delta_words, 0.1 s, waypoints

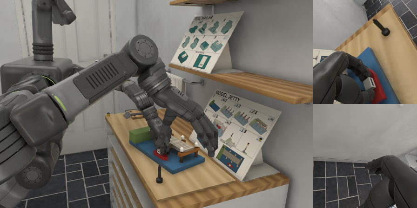R 64 242 516, 0 100 0, 97 0 -25, 96, tips 15 -12 123, 21 106 124, 4 106 125, -13 107 122, -28 104 102. L 20 482 976, 13 99 8, -58 1 81, 23, tips 15 -26 125, 24 -64 126, 7 -64 126, -10 -43 56, -22 -42 51. Base. Camera 1295, 0 27 96, 100 0 0

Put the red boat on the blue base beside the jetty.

R right 0 tipaway 0 L up 4 open 5t500503500i499498500m500498500r500500500l501501501 B500500500
